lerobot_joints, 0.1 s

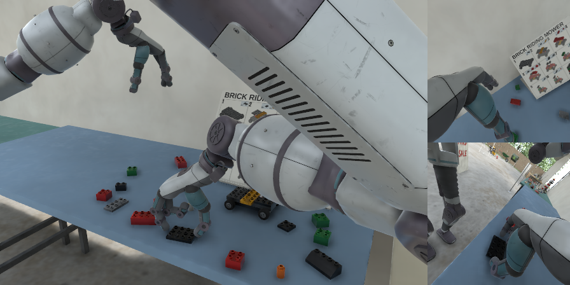R joints 42 45 -66 117 70 -60 -49, 379 -37 20, 0 0 -100, -26 97 0, 40, tips 22 16 146, 22 99 148, 8 55 93. L joints 39 43 -20 129 34 -97 39, 599 245 306, 0 0 -100, -100 0 0, 119, tips 21 14 152, 30 -130 154, 6 -130 154. Torso joints 535. Base. Camera -119 -468 447, 79 53 -31, 56 -83 -1
{"right_j1.pos": 42.5, "right_j2.pos": 45.0, "right_j3.pos": -66.3, "right_j4.pos": 116.8, "right_j5.pos": 70.2, "right_j6.pos": -60.0, "right_j7.pos": -49.1, "right_grip.pos": 34, "right_thumb_x.pos": 21.9, "right_thumb_y.pos": 16.3, "right_thumb_z.pos": 145.7, "right_index_x.pos": 21.9, "right_index_y.pos": 99.4, "right_index_z.pos": 147.6, "right_middle_x.pos": 8.5, "right_middle_y.pos": 54.5, "right_middle_z.pos": 92.6, "left_j1.pos": 39.4, "left_j2.pos": 43.4, "left_j3.pos": -20.4, "left_j4.pos": 129.1, "left_j5.pos": 34.1, "left_j6.pos": -96.6, "left_j7.pos": 39.4, "left_grip.pos": 100, "left_thumb_x.pos": 21.4, "left_thumb_y.pos": 13.5, "left_thumb_z.pos": 151.9, "left_index_x.pos": 29.9, "left_index_y.pos": -129.6, "left_index_z.pos": 153.6, "left_middle_x.pos": 5.8, "left_middle_y.pos": -130.1, "left_middle_z.pos": 154.5, "t1.pos": 534.7, "forward.pos": 0.0, "left.pos": 0.0, "turn_left.pos": 0.0}

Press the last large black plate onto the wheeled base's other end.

{"right_j1.pos": 42.4, "right_j2.pos": 45.0, "right_j3.pos": -66.3, "right_j4.pos": 116.8, "right_j5.pos": 70.2, "right_j6.pos": -59.8, "right_j7.pos": -49.2, "right_grip.pos": 34, "right_thumb_x.pos": 22.0, "right_thumb_y.pos": 16.9, "right_thumb_z.pos": 145.7, "right_index_x.pos": 21.8, "right_index_y.pos": 98.7, "right_index_z.pos": 146.7, "right_middle_x.pos": 8.5, "right_middle_y.pos": 54.5, "right_middle_z.pos": 92.7, "left_j1.pos": 39.3, "left_j2.pos": 43.4, "left_j3.pos": -20.4, "left_j4.pos": 129.1, "left_j5.pos": 34.1, "left_j6.pos": -96.6, "left_j7.pos": 39.4, "left_grip.pos": 100, "left_thumb_x.pos": 21.3, "left_thumb_y.pos": 13.5, "left_thumb_z.pos": 151.9, "left_index_x.pos": 30.0, "left_index_y.pos": -129.6, "left_index_z.pos": 153.6, "left_middle_x.pos": 5.8, "left_middle_y.pos": -130.1, "left_middle_z.pos": 154.5, "t1.pos": 534.7, "forward.pos": 0.2, "left.pos": 0.0, "turn_left.pos": 0.0}
